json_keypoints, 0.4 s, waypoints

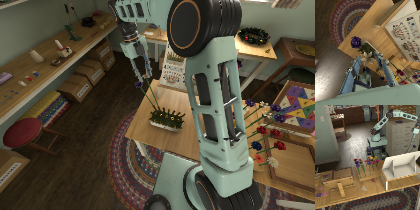R 422 373 369, -1 -23 -97, 86 -49 11, 50. Base. Camera -12 158 788, 54 18 -82, 32 -95 0
{"arm": {"points": [423.8, 400.9, 485.8, 392.2, 390.3, 365.4, 452.4, 356.1, 372.7]}, "base": [0.0, 0.0, 0.000]}

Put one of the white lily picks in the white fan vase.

{"arm": {"points": [422.5, 392.3, 460.0, 393.4, 380.4, 339.9, 448.6, 349.0, 346.6]}, "base": [-0.1, 0.0, 0.000]}
